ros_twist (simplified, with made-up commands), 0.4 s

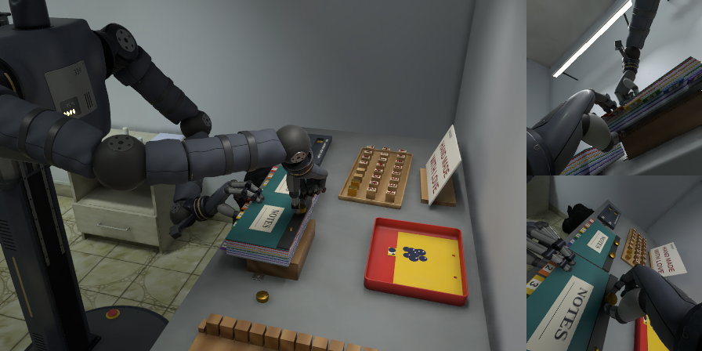R 617 91 890, -1 0 -100, 7 100 0, 11, tips 15 27 125, 15 64 126, 7 43 74, -10 40 66, -22 39 60. L 501 117 848, 98 3 -19, -19 -1 -98, 35, tips 16 -23 124, 24 -73 125, 7 -72 124, -10 -43 56, -22 -42 51. Base. Camera 854 -806 1433, -30 84 -45, 94 33 -2

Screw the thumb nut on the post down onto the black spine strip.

right_twist: {linear: {x: 0.002, y: -0.002, z: -0.001}, angular: {x: 0.00, y: 0.00, z: -0.89}}
right_gripper: {position: 0.000}
right_thumb: {thumb_x: 0.004, thumb_y: 0.038, thumb_z: -0.012}
right_index: {index_x: 0.008, index_y: -0.037, index_z: -0.013}
right_middle: {middle_x: 0.000, middle_y: 0.000, middle_z: -0.012}
right_ring: {ring_x: 0.000, ring_y: 0.000, ring_z: -0.012}
right_little: {little_x: 0.004, little_y: 0.002, little_z: -0.012}
left_twist: {linear: {x: 0.000, y: 0.000, z: 0.000}, angular: {x: 0.00, y: 0.00, z: 0.00}}
left_gripper: {position: 0.020}
left_thumb: {thumb_x: 0.000, thumb_y: 0.000, thumb_z: 0.000}
left_index: {index_x: 0.000, index_y: 0.000, index_z: 0.000}
left_middle: {middle_x: 0.000, middle_y: 0.000, middle_z: 0.000}
left_ring: {ring_x: 0.000, ring_y: 0.000, ring_z: 0.000}
left_little: {little_x: 0.000, little_y: 0.000, little_z: 0.000}
cmd_vel: {linear: {x: 0.000, y: 0.000}, angular: {z: 0.000}}
